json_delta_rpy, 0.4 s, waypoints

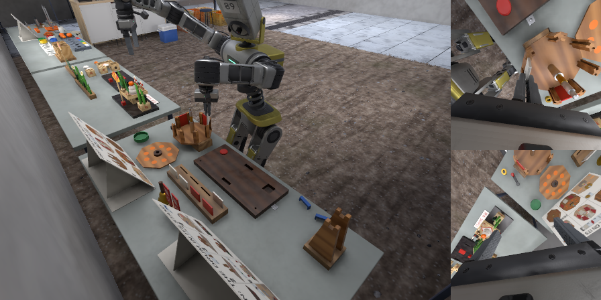R 510 -210 472, 0 0 -100, 34 94 0, 110. L 250 -4 171, 0 0 -100, 86 -51 0, 4. Base. Camera 623 1008 800, -33 -70 -63, -90 43 -1

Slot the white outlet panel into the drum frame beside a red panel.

{"right": {"position": {"x": 0.0, "y": 0.0, "z": -0.1}}, "left": {"position": {"x": 0.3, "y": 0.4, "z": -9.2}, "rotation": {"roll": -0.1, "pitch": 0.0, "yaw": 0.0}, "grip": 0.00}, "base": {"forward": 0.0, "left": -0.1, "turn_left": 0.0}}
